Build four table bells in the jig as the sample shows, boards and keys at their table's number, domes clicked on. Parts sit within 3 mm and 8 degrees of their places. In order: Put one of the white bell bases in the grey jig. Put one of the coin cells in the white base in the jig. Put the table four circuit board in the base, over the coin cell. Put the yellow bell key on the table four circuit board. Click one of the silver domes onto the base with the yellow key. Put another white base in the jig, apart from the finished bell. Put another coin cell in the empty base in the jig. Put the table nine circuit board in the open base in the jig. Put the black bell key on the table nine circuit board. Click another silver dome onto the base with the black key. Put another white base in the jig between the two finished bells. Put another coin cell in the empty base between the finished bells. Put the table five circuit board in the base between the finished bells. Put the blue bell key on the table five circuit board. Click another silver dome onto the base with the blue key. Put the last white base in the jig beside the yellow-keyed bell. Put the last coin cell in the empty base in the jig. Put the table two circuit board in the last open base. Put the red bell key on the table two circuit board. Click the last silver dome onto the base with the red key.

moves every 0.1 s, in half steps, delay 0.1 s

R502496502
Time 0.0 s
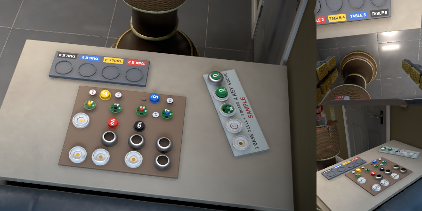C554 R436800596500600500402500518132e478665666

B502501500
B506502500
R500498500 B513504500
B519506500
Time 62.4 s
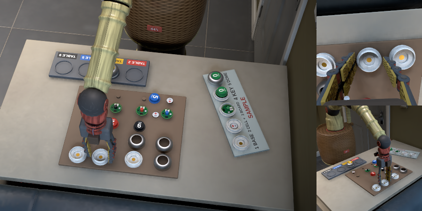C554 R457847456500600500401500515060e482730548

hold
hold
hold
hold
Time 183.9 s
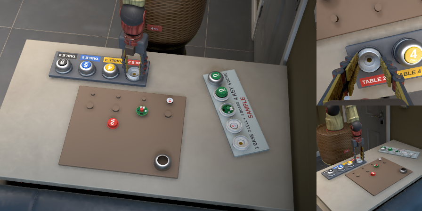C554 R482846543500600500405500530048e494684590

hold
hold
R498490502
R498480502
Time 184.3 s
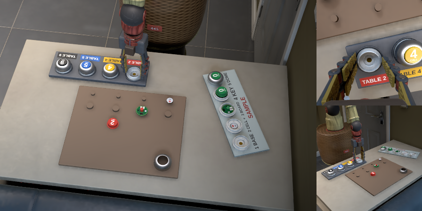C554 R482846543500600500405500530057e494684590

R506466496
R520456484
R540456464500498500500
R559468443
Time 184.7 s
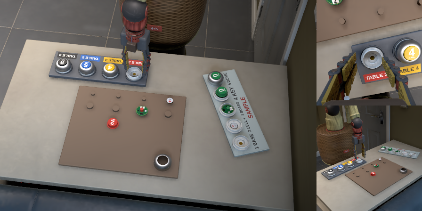C554 R485839541500600500404500530057e496681593

R573482429500496500500
R579492425
R575496429500496498500
R567500439
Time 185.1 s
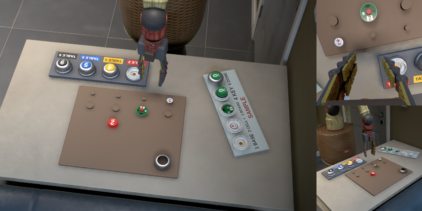C554 R501836526499600501404499528057e504681588

R557502447498496498500
R548504457
R534508470498498498500
R520512480
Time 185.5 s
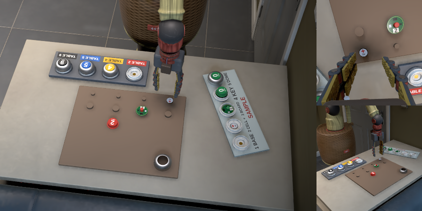C554 R513837515499600500403499525057e511686581

R510514490
R502510498
hold
R498500504
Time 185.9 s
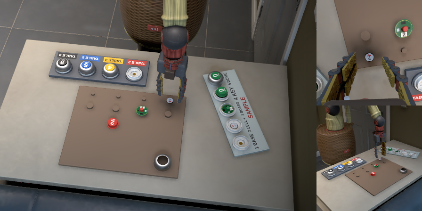C554 R515840513500600500403500525057e512689578

hold
R500498502500498500500
hold
hold
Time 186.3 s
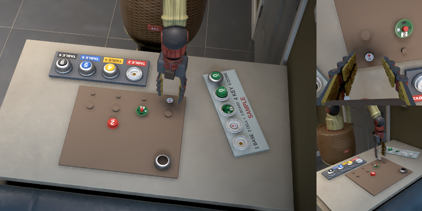C554 R515841513500600500403500524057e512689578

hold
R498502504500500500478
R496510504
R496518504
R498520502
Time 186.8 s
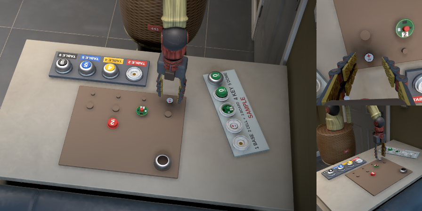C554 R515842513500600500403500524053e512690577

R498520502
R498516502
R498512504
R500506502
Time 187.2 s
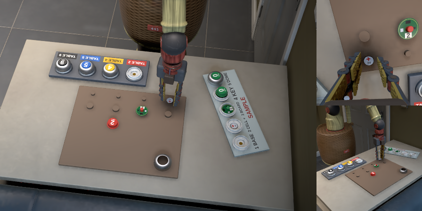C554 R514847513500600500403500524035e512692575

hold
R500498502
R498498502
hold
hold
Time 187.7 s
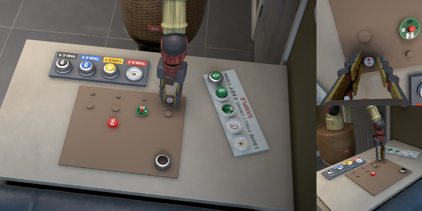C554 R515848513500600500403500524035e512693574

hold
R498496502500500500481
hold
hold
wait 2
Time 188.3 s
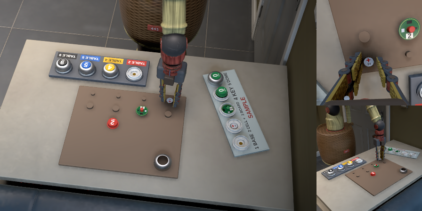C554 R514848513500600500403500524029e512693574

hold
hold
hold
R500490502
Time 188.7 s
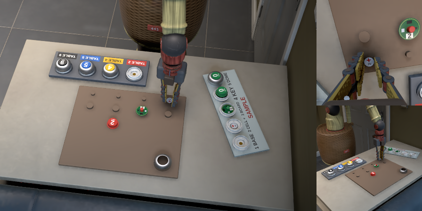C554 R514848513500600500403500524022e512693574

R500478502
R496460506
R488442514
R468436530
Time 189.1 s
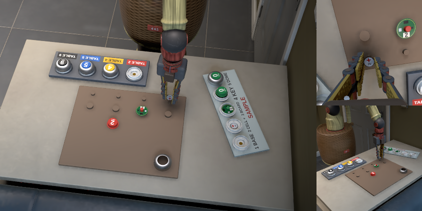C554 R514843514500600500403500524022e512691576

R443444555
R425464573
R417482581
R419496577
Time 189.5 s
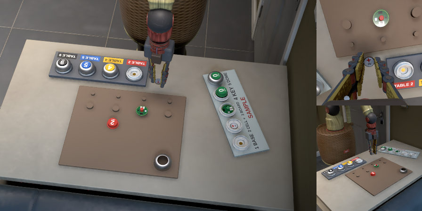C554 R502833525500600499403500524022e507681587

R425500571
R437502561
R447504553
R460508540
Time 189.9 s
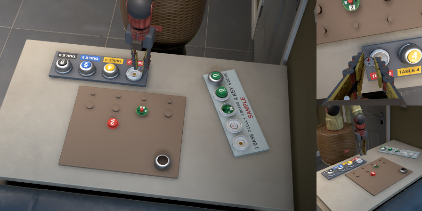C554 R487834539500600500403500524022e499677595

R472512526500500500500
R486512514
R494510506
R498506502
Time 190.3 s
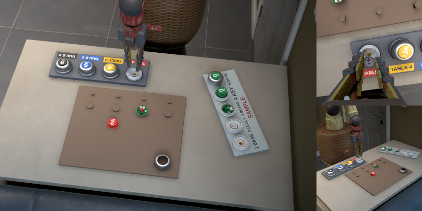C554 R482836543500600500403500524022e496678596

hold
R500498502
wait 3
R500502502
R500508502
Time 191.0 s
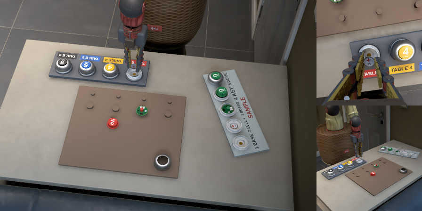C554 R482837543500600500403500524022e496678596

R500514502
R498516502
R498516502
R498512502
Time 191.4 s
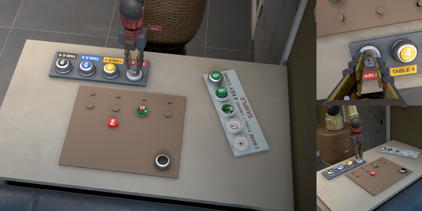C554 R482840543500600500403500524022e495680593

R500510504
R500506504
R500504502
R500502502
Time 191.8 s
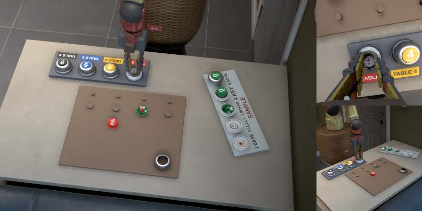C554 R482843544500600500403500524022e495682592

hold
R498500502
R498498502
hold
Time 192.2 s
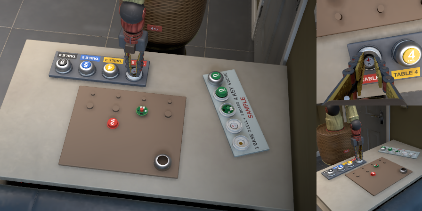C554 R482844544500600500403500524022e494683591

hold
R500496502500500500510
R500496502500500500509
hold
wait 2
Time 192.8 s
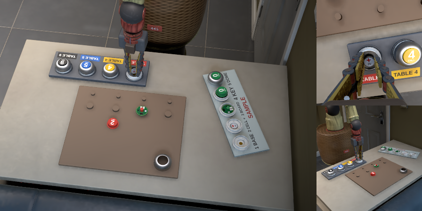C554 R482844544500600500403500524023e494682591

R498498502
hold
hold
hold
R500484500
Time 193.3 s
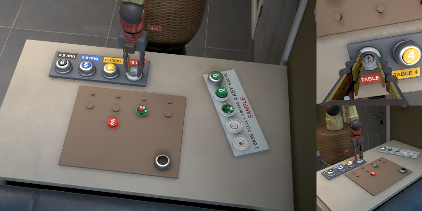C554 R482844544500600500403500524031e494683591

R502470492
R506462468500498500500
R509464442
R515472406500498500500
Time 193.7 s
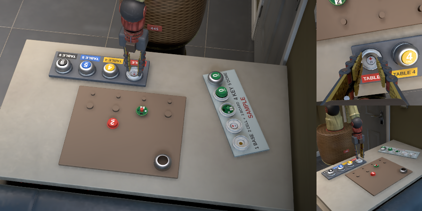C554 R483839539500600500403500523031e496680593

R519486388500498500500
R521494386500496500500
R519498398
R515500418
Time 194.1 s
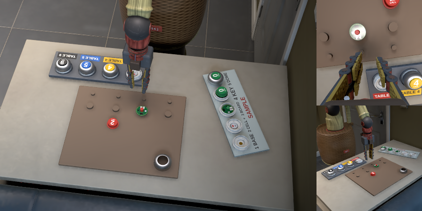C554 R487836516500600501402499521031e498685583

R511504436496498500500
R506510456
R502514472498498498500
R500514488
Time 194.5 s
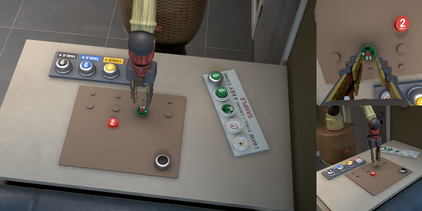C554 R490838503500600500402499520031e499691575

R500508496
R500504504
hold
hold
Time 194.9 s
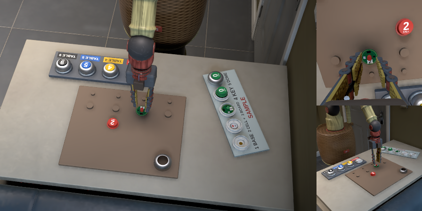C554 R490841502500600500402500520031e499693572

hold
hold
R498502502
R498508504
R498514504
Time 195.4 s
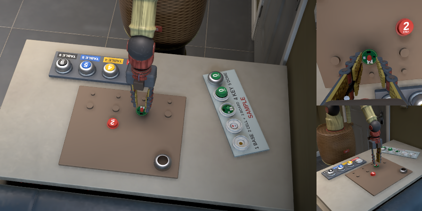C554 R490841502500600500402500520031e499694572

R498516504
R498516502
R498512502
R498508502
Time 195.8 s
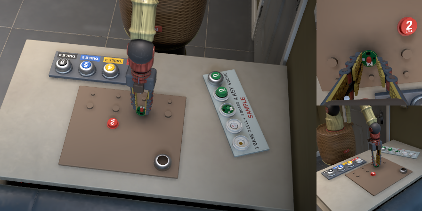C554 R490845502500600500402500520031e499696571

R498504502
hold
R498498502
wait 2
R500496502500500500469
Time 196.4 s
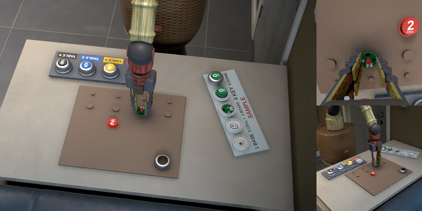C554 R490847502500600500402500520031e499697570

hold
hold
hold
hold
hold
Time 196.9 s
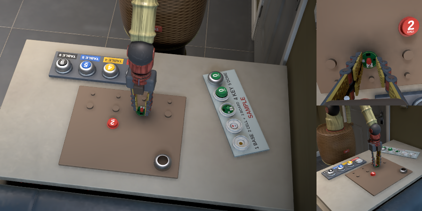C554 R490847502500600500402500520027e499697570

hold
hold
hold
hold
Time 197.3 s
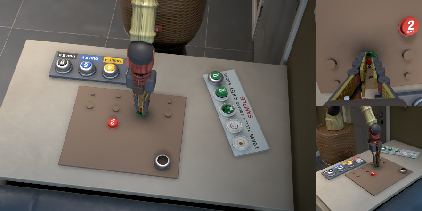C554 R490847502500600500402500520009e499697570

hold
hold
R498490502
R498480502
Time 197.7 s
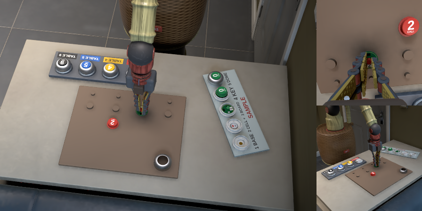C554 R490847502500600500402500520008e499697570

R496462506
R496444516
R492438540
R487446572
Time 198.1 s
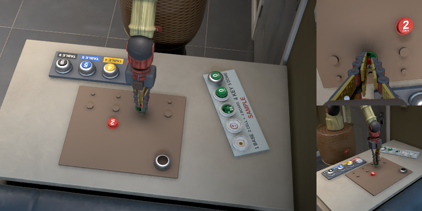C554 R490840503500600500402500520008e499692574

R481464598
R479480608
R481494606
R481500596
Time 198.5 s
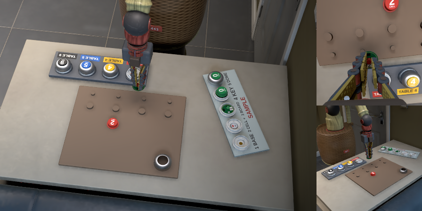C554 R486832521500600499402501520008e498682587

R485502582
R487504570502498500500
R491508552
R492512536
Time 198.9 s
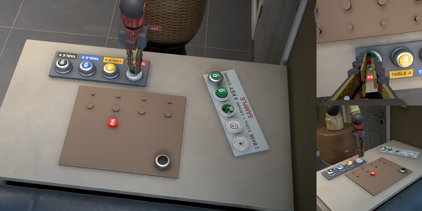C554 R483833539500600500402501520008e496677596

R496512518
R498510508
hold
R500500502
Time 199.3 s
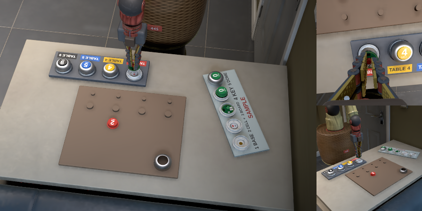C554 R482836544500600500402500519008e496678597

hold
hold
hold
R498504502
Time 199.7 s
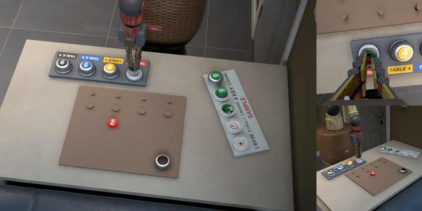C554 R482836544500600500402500519008e496678596

R498510502
R500516502
R500518502
R500520502
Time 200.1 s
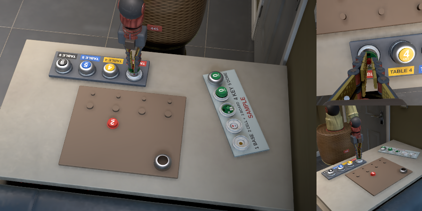C554 R482839543500600500402500519008e495679595

R498518502
R498512502
R500508502
R500504502
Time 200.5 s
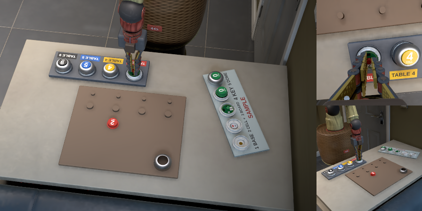C554 R482843543500600500402500519008e494682592

R500504502
hold
hold
R498498502
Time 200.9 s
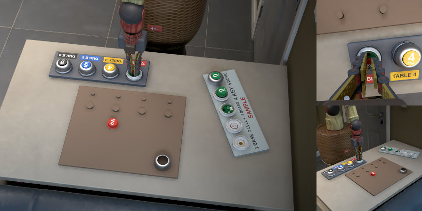C554 R482844543500600500402500519008e494683591

hold
hold
hold
R500496502500500500536
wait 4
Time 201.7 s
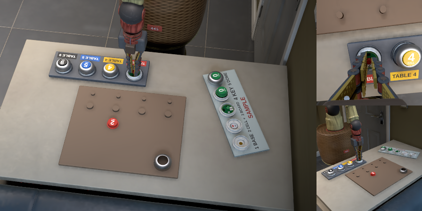C554 R482844543500600500402500519009e494683591

hold
hold
hold
hold
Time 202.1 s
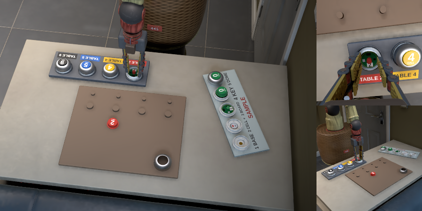C554 R482844543500600500402500519039e494683591

hold
R498490502
R498478500
R494466484
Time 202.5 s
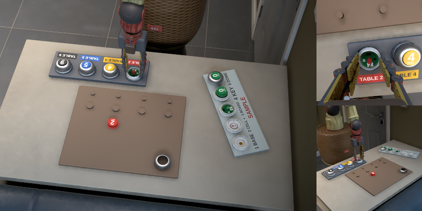C554 R482844543500600500402500519045e494682591

R486460458
R475466424500498500500
R465480396
R459490380
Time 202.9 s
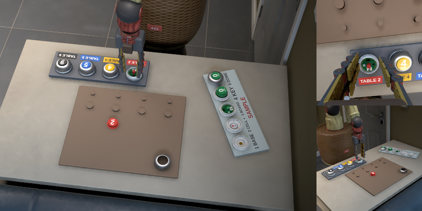C554 R480837535500600500402500519044e494681591

R459496376498498500500
R461496384
R465496394498498502500
R469498408498498502500
